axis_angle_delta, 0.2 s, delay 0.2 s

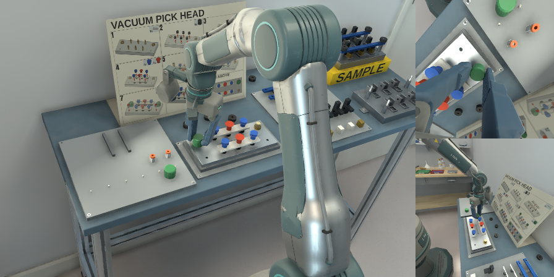R 567 -75 41, 0 0 -100, 85 53 0, 28. Camera -151 403 824, 60 -44 -67, -51 -86 11

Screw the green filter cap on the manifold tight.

position: 0.3 -1.1 0.0; rotation: -0.01 -0.01 -1.00 47.7; gripper: 1.9
